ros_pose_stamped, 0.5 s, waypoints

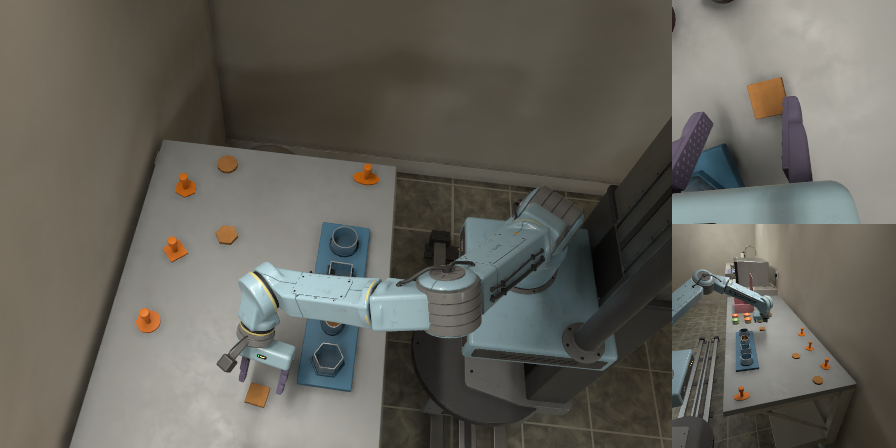R 628 349 72, 14 55 -82, 97 -22 1, 63. Base. Camera 498 733 1276, -1 -52 -85, -99 -8 6
pose: {position: {x: 0.6283, y: 0.3493, z: 0.0722}, orientation: {x: -0.746, y: -0.597, z: -0.235, w: 0.180}}
gripper: {position: 0.0631}
base: {forward: 0.0000, left: 0.0000, turn_left: 0.000}

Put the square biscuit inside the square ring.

pose: {position: {x: 0.6315, y: 0.3538, z: 0.0676}, orientation: {x: -0.735, y: -0.610, z: -0.232, w: 0.184}}
